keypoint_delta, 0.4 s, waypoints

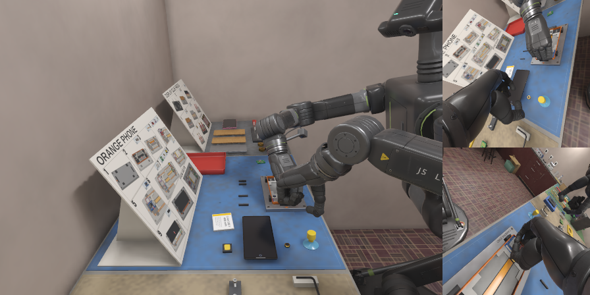R 179 453 706, -1 100 -5, 30 -5 -95, 0, tips 18 38 107, 19 52 108, 7 44 74, -10 40 66, -22 39 60. L 153 363 521, 0 100 0, 67 0 -74, 14, tips 17 -26 106, 17 -67 107, 6 -44 74, -10 -40 66, -22 -39 60. Base. Camera 470, -2 37 93, 100 5 0

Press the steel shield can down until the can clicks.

R500514500501499501501499501t500501499i500500500m500500500r500500500l500500500 L500500500504500497498500503t500500500i500501500m500500500r500500500l500500499 B500500500
